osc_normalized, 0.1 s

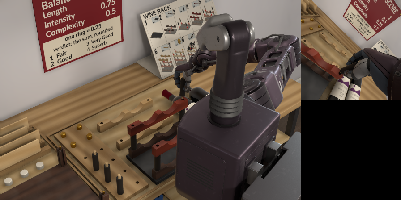R 467 -467 226, 0 0 -100, 98 -20 0, 14, tips 13 27 105, 20 52 105, 6 54 105, -9 35 47, -18 35 43. Base. Camera -299 670 1209, 50 -62 -61, -78 -62 -1

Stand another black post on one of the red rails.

[0.003, 0.003, -0.008, 0.000, 0.000, 0.000, 1.00, 0.000, 0.000, 0.000, 0.000, 0.000, 0.000, 0.000, 0.000, 0.000, 0.000, 0.000, 0.000, 0.000, 0.000, 0.000, 0.000, 0.000, 0.000]
